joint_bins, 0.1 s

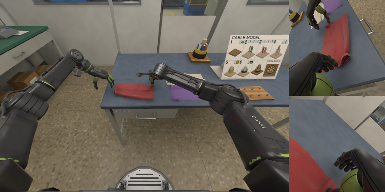R joints 74 18 -81 71 38 -61 57, 661 -48 836, 13 1 -99, 99 10 13, 55, tips 15 12 125, 21 82 126, 4 82 125, -13 82 122, -27 85 109. L joints 72 35 -59 52 94 -82 -63, 599 259 854, -3 8 -100, -26 96 9, 77, tips 15 -2 125, 21 -93 126, 4 -94 125, -13 -95 122, -28 -95 107. Torso joints 352. Base. Head 0 48. Camera 103 1 1319, 67 0 -74, 0 -100 0

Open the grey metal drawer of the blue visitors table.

128 128 128 127 126 130 128 170 128 125 128 128 131 128 128 131 128 128 131 128 128 128 128 128 129 129 129 129 128 128 195 128 124 128 128 131 128 128 129 128 128 128 128 128 128 128 128 128 128 128 128 128
